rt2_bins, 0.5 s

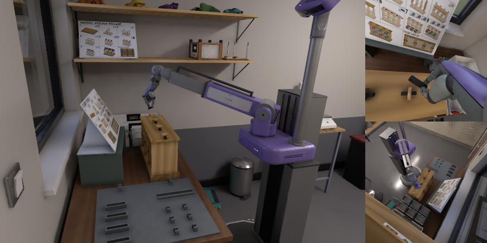R 614 -407 356, -25 29 -92, 81 -45 -36, 0, tips 15 42 121, 16 63 122, 7 32 71, -8 29 64, -17 31 56. Base. Camera 852 1113 757, -27 -91 -31, -96 28 3

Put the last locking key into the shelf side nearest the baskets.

0 127 127 128 128 128 128 255 128 128 128 128 128 128 128 128 128 128 128 128 128 128 128 116 48 128
